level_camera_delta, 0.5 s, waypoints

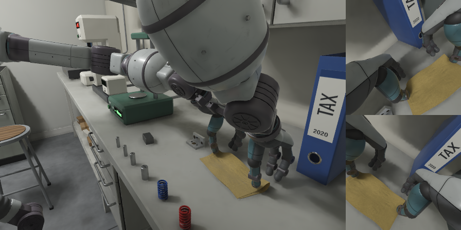R 222 336 443, -1 100 2, 85 -1 53, 44, tips 21 26 153, 30 90 155, 6 90 155. L 157 337 597, 2 100 -2, -96 1 -27, 44, tips 21 -26 153, 30 -90 154, 6 -90 154. Camera 372, -1 35 94, 100 3 0

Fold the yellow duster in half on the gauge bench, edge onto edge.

R480466484500500500499t500500500i500500500 L477465495500500500501t500501500i500500500m500501500
